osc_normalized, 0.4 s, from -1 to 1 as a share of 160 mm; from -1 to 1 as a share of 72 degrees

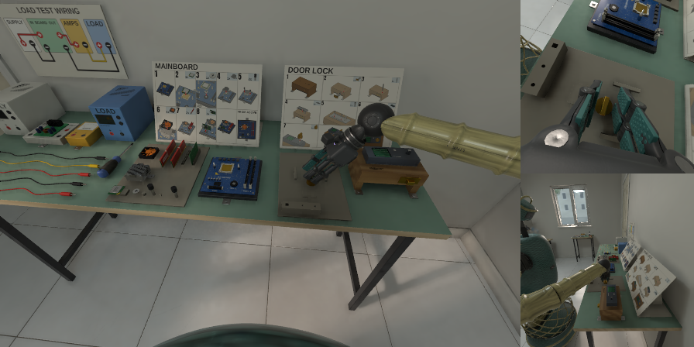R 689 -64 852, -6 57 -82, 100 10 0, 30. Camera 132 13 1342, 73 12 -68, 16 -99 0

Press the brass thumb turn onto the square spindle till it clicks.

[0.001, -0.001, 0.003, 0.000, 0.000, 0.000, 1.00]
